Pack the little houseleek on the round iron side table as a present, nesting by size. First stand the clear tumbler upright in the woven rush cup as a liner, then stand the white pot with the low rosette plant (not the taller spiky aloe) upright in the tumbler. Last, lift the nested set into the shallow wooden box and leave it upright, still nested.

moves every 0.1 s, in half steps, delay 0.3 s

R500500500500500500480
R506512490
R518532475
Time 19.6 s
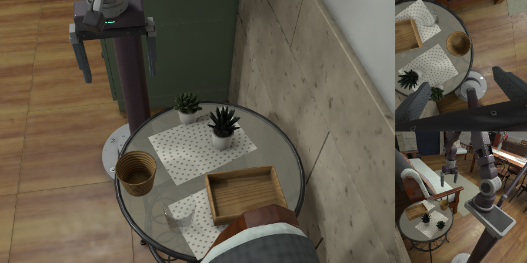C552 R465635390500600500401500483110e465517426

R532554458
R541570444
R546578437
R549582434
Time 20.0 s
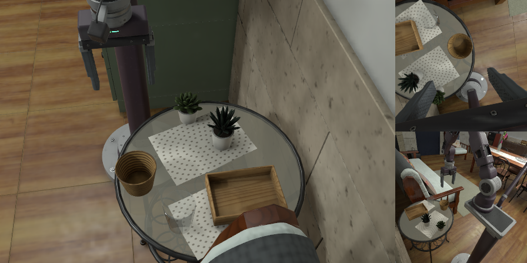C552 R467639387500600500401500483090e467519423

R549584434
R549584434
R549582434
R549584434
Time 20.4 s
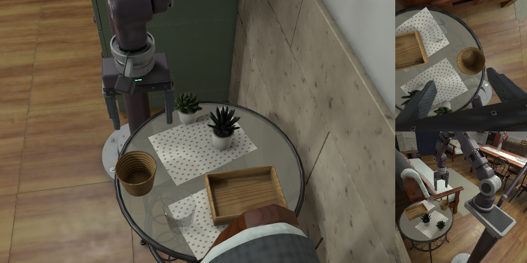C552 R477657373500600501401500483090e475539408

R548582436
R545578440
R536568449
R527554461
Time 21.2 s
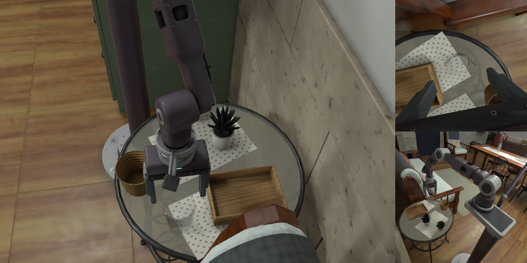C552 R493684352500600501401500484090e483574397

hold
R500520500500498500494
R501540502
R499546503
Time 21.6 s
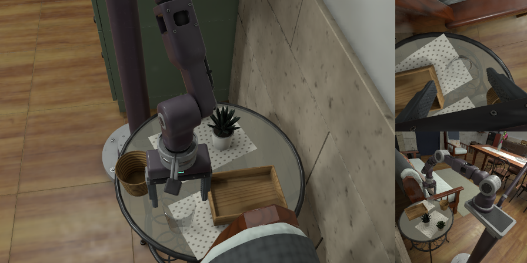C552 R493685352500600500401500483090e483576397

R500536500
R500524500
R500516500498500501494
hold
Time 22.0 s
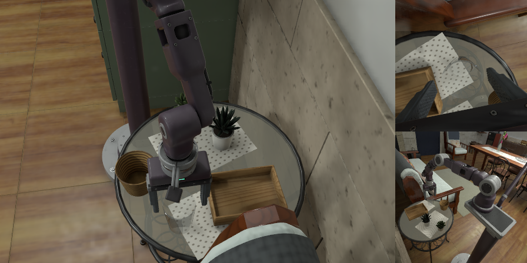C552 R493693352500600501402500483084e483583396

R500504500500500500494
hold
R500502500500500500494
hold
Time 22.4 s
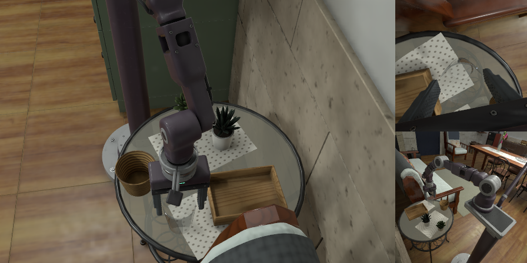C552 R493695352500600500402500483072e483585396

R500500500500500500494
hold
R498488501
R497466504
R489440510
R479420520
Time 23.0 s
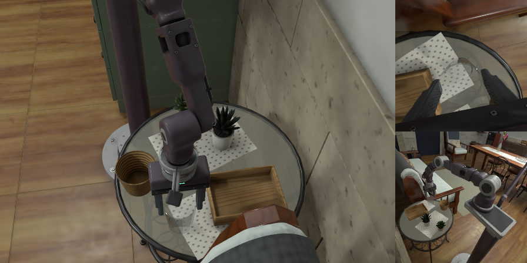C552 R493695352500600500402500483071e483584396

R466418534
R453426548
R441440559
R432454568
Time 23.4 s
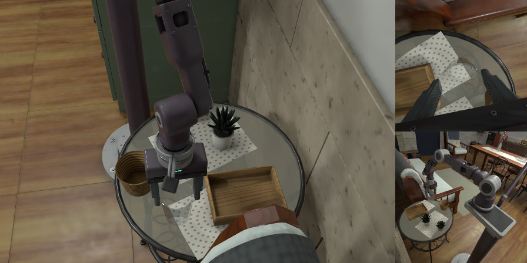C552 R491685354500600499402500482071e483573397

R431472570
R434486567503502501500
R444498557
R457506543
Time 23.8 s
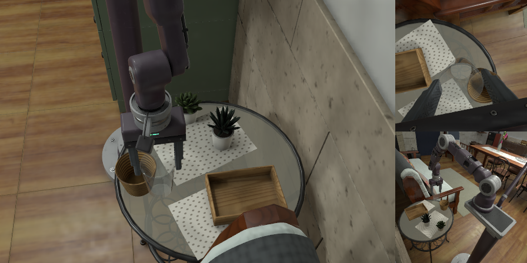C552 R478672367500600499402500482071e476551401

R474508527
hold
hold
R498500501
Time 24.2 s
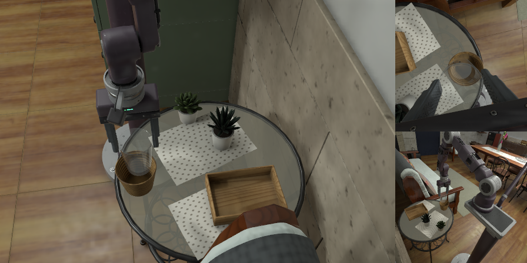C552 R468672377500600500401500483071e472548402

hold
R500504500
R500524500
R499548498
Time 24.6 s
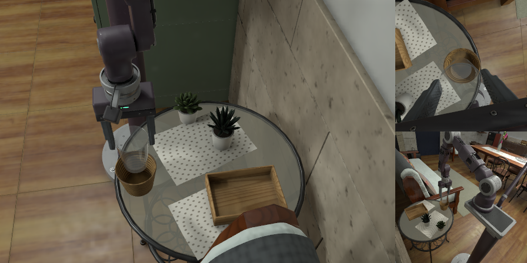C552 R467672378500600500401500483071e472548401

R497566499
R497570499
R500566500
R500556500
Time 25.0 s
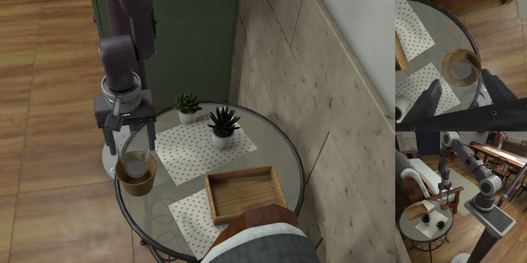C552 R467681378500600500401500483071e473555398

R500542500
R500528500500500500519
R500516500
hold
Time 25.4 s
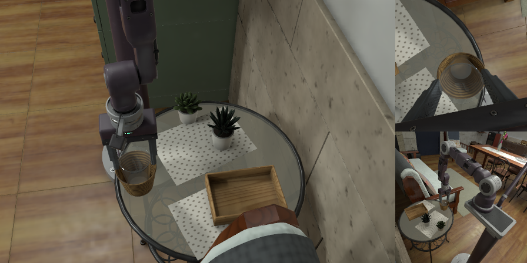C552 R467692378500600500401500483071e474566395

hold
hold
hold
hold
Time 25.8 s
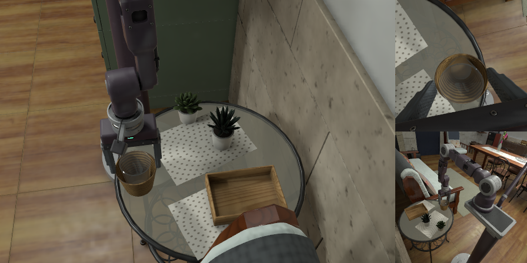C552 R467694378500600500401500483090e474568395

R506478511
R513456525500500500473
R529448550
R541454573
R549468592
R552480599
R556490602
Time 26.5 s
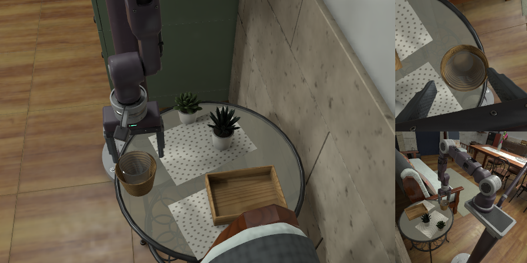C552 R471686384500600500401500483089e480558400

R556496602
R556502602
R555508600
R551512597
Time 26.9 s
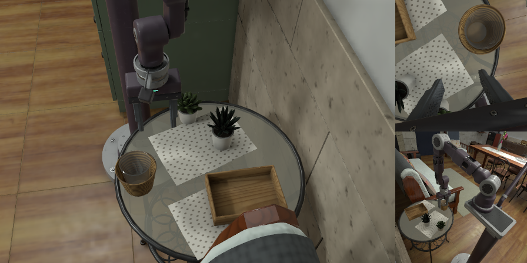C552 R481683404500600499401500483063e494555408

R547514588
R536514569
R528512549
R514508527
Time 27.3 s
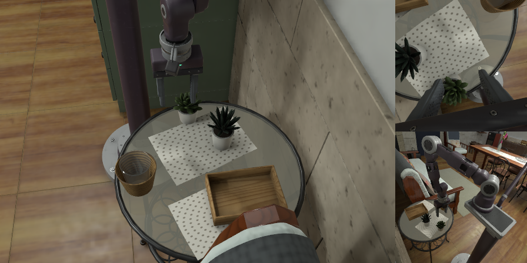C552 R492684424499600500401499483063e508558418

hold
hold
R500500500
hold
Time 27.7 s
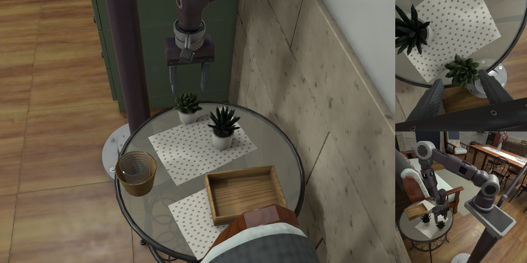C552 R496686432500600500401500483063e513560422

R499510498500500500495
R495530498
R494542497
R496540497
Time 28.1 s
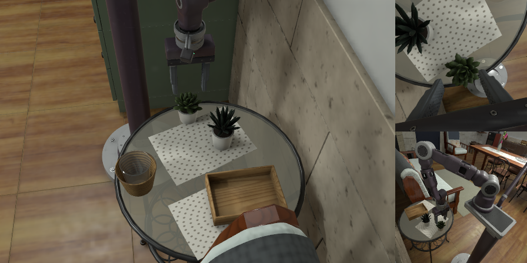C552 R497687432500600500401500483063e513561422

R499530498499500498495
R500520500
R501510502
hold
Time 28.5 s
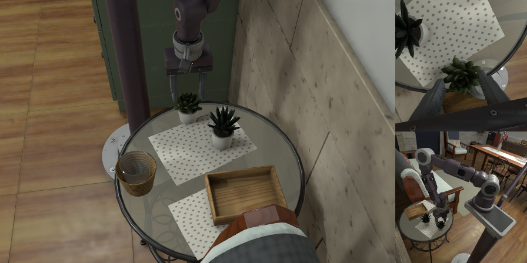C552 R496695432500600500401500483053e513570419

R500502500
R500500500500500500495
R500500500
R500502500500500500495
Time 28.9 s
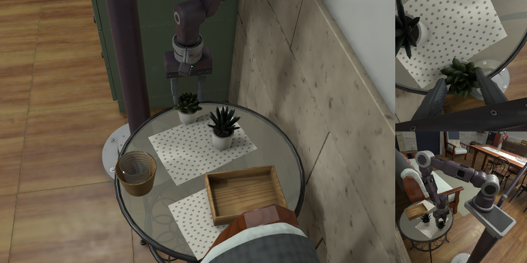C552 R496696432500600500401500483053e513571418

hold
R500502500500500500495
hold
R500502500500500500495
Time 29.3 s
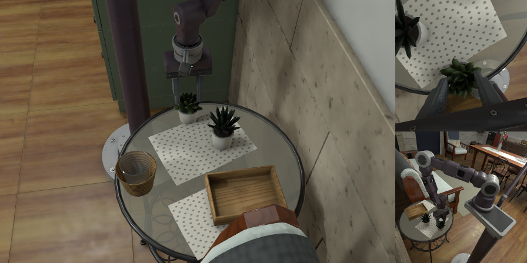C552 R496696432500600500401501483045e513571418

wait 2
R491482482
R481460465
R469440442
R460432428
R455432420
R453436416
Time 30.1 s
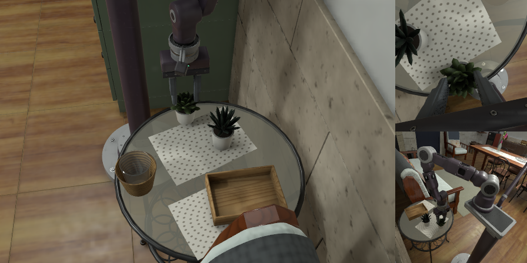C552 R492689425501600500401501483045e507563415

R451440411
R451446408
R450452406
R447458404
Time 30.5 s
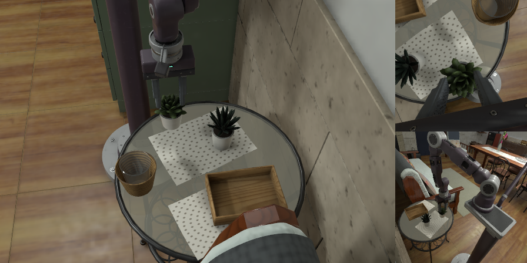C552 R483676408501600501401501483045e492548411

R448470405498500501500
R451484411
R462500428
R473510449
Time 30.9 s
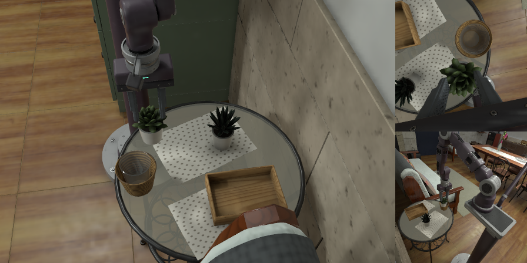C552 R473667389501600501401501483045e478541407

R486510473
hold
hold
hold
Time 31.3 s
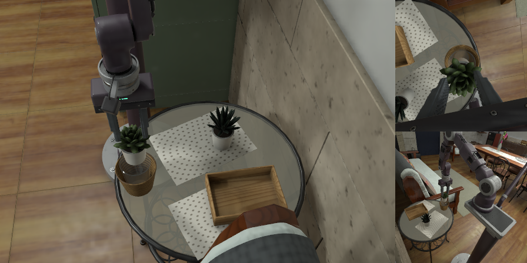C552 R467668378500600500401500483045e471544403

hold
R502522499500500500509
R502544499
R502560499
R500562500
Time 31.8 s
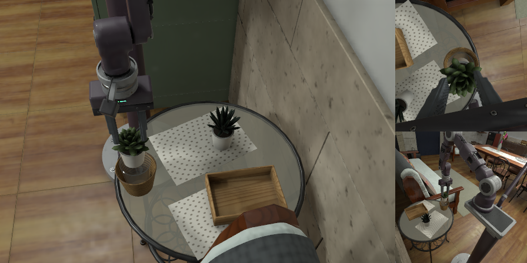C552 R467668378500600500401500483045e471546402

R500558500
R500548500
R500536500
R500524500500500500540
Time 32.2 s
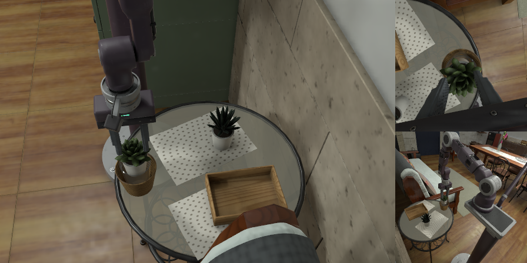C552 R467681378500600500401500483046e473557398

R500512500500500500540
R500506500500500500540
R500502500500500500540
R500502500500500500540
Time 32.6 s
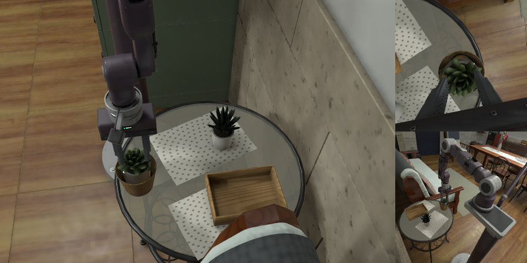C552 R467688378500600500401500483046e473562396

R500500500500500500537
hold
hold
hold
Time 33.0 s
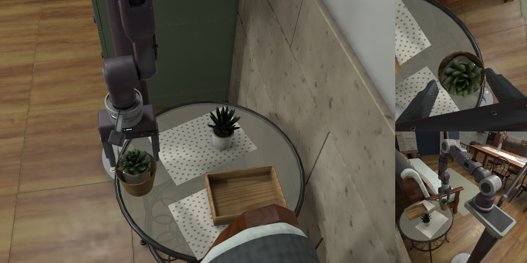C552 R467688378500600500401500483103e473562396

hold
R500524500500500500493
R500550500
R501558502
R500550500
R500536500
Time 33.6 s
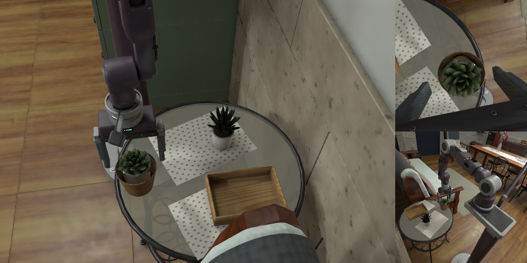C552 R467691378500600500401500483108e474566395

R500522500498500501493
R500510500
R500504500500500500493
hold
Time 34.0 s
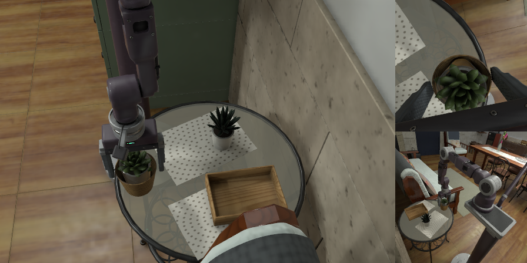C552 R467700378500600500401500483096e474574394

R500502500500500500493
hold
hold
R519484497
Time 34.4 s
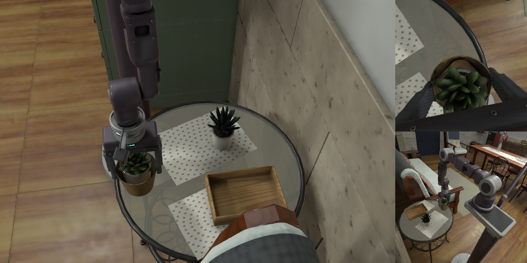C552 R467701378500600500401500483091e475574394

R542466494
R569454489
R585450485
R599454482
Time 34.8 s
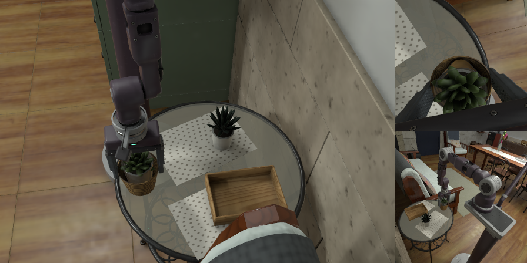C552 R471698377500600500401500483091e477572395

R603462481
R608470481
R611476482
R611482482
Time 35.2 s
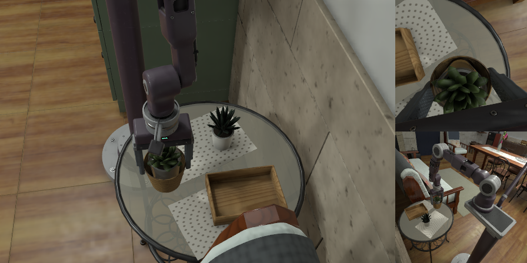C552 R489689374499600500401499483091e490567401

R610488480
R603494481
R595500483
R575504488
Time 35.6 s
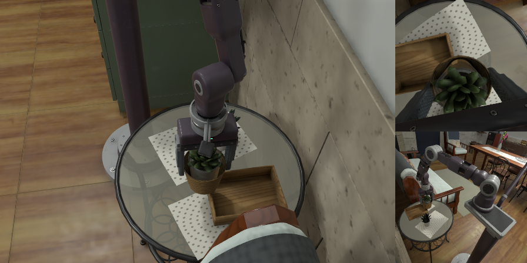C552 R511686371499600501401499483091e500570407

R553506490
R528504494
R512502496
hold
